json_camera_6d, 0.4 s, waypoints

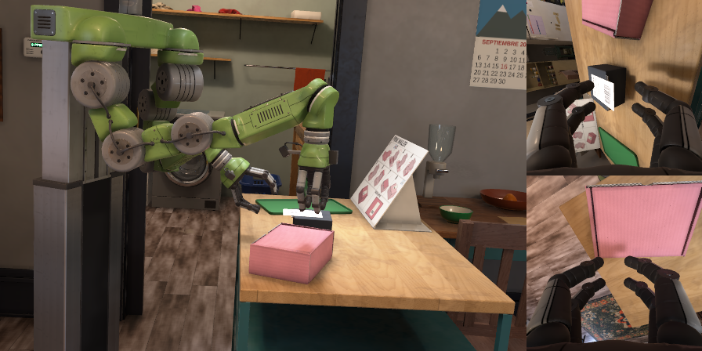R 118 70 1481, -5 98 17, 35 -14 93, 29, tips 18 -22 146, 18 22 147, -18 23 146, -18 -22 147. L 3 67 1791, 74 67 7, -67 72 19, 57, tips 18 36 147, 18 -37 147, -18 -37 147, -18 36 146. Base. Camera 1364, 6 -98 -18
{"right": {"position": [0.118, 0.070, 1.481], "rotation": [-0.936, -0.101, 0.337, 0.349, -0.143, 0.926], "gripper": 0.029, "thumb": [0.018, -0.022, 0.146], "index": [0.018, 0.022, 0.147], "middle": [-0.018, 0.023, 0.146], "ring": [-0.018, -0.022, 0.147]}, "left": {"position": [0.003, 0.067, 1.791], "rotation": [-0.076, 0.189, -0.979, -0.670, 0.717, 0.190], "gripper": 0.057, "thumb": [0.018, 0.036, 0.147], "index": [0.018, -0.037, 0.147], "middle": [-0.018, -0.037, 0.147], "ring": [-0.018, 0.036, 0.146]}, "base": [0.000, 0.000, 0.000]}

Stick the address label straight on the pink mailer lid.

{"right": {"position": [0.115, 0.071, 1.479], "rotation": [-0.936, -0.097, 0.337, 0.348, -0.147, 0.926], "gripper": 0.029, "thumb": [0.018, -0.022, 0.146], "index": [0.018, 0.023, 0.146], "middle": [-0.018, 0.023, 0.146], "ring": [-0.018, -0.023, 0.147]}, "left": {"position": [0.014, 0.088, 1.834], "rotation": [-0.032, 0.182, -0.983, -0.559, 0.812, 0.168], "gripper": 0.057, "thumb": [0.018, 0.037, 0.147], "index": [0.018, -0.037, 0.147], "middle": [-0.018, -0.037, 0.147], "ring": [-0.018, 0.036, 0.147]}, "base": [0.000, 0.000, 0.000]}
